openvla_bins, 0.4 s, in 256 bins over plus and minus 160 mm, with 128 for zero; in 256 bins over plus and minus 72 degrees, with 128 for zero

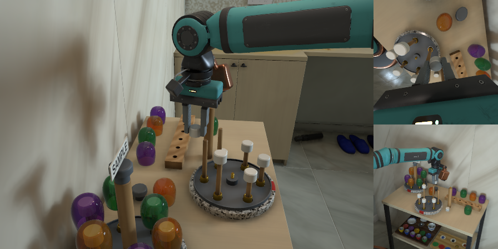R 21 11 743, -1 88 47, -94 -17 31, 29. Camera 1316, 0 -88 -47

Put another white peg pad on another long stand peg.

140 132 129 128 128 128 54
